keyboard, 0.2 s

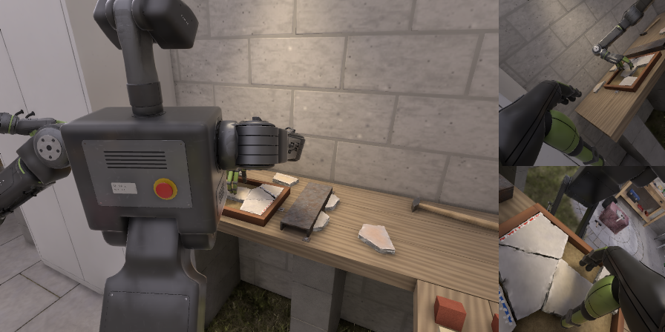R -55 540 1030, 0 100 -1, -42 -1 -91, 86, tips 16 -5 125, 24 97 126, 7 95 125, -10 43 56, -22 42 51. L -623 320 913, 41 88 24, -76 47 -44, 96, tips 15 12 123, 21 -106 124, 4 -106 125, -13 -107 122, -28 -104 102. Base. Camera 603, -1 41 91, 100 2 0

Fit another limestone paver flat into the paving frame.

R> r36 w1 e2 z3 thumb -1 -1 0 index -1 3 0 middle 0 5 0 ring 0 -2 6 little -1 0 3
